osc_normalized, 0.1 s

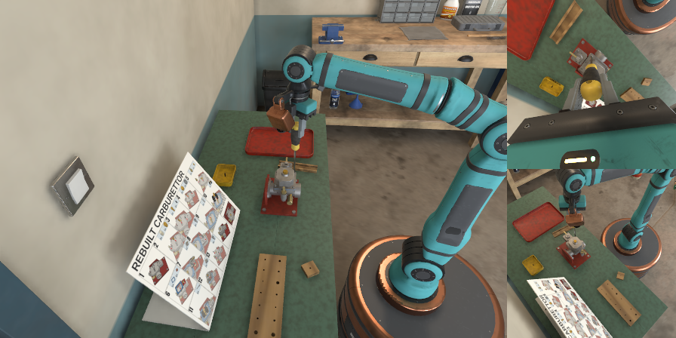R 575 34 284, 0 0 -100, -93 38 0, 31. Camera 338 846 871, 33 -67 -66, -91 -41 -4

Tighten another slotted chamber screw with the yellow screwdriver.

[0.000, 0.000, 0.000, 0.000, 0.001, -0.325, 0.61]
